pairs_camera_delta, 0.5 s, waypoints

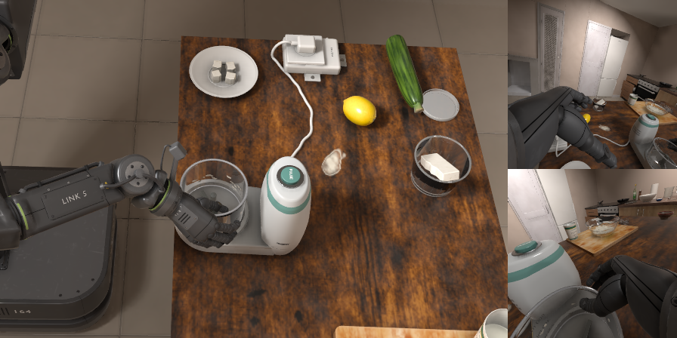R -45 85 1300, 56 4 83, 52 76 -39, 22, tips 13 22 105, 18 56 106, 4 57 105, -11 57 102, -23 58 92. L -74 -394 1363, 10 99 3, -99 10 0, 81, tips 13 10 103, 18 -89 104, 3 -89 105, -11 -90 102, -24 -88 86. Camera 1232, 9 -56 -82

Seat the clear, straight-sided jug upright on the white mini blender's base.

R: position x=-4 y=-11 z=-59 grip=+27 thumb thumb_x=+0 thumb_y=-14 thumb_z=+0 index index_x=+0 index_y=+14 index_z=+0 middle middle_x=+0 middle_y=+13 middle_z=+0 ring ring_x=+0 ring_y=+13 ring_z=+0 little little_x=+0 little_y=+14 little_z=+0 | L: position x=+0 y=+0 z=+0 rotation rx=+0.0 ry=+0.1 rz=+0.0
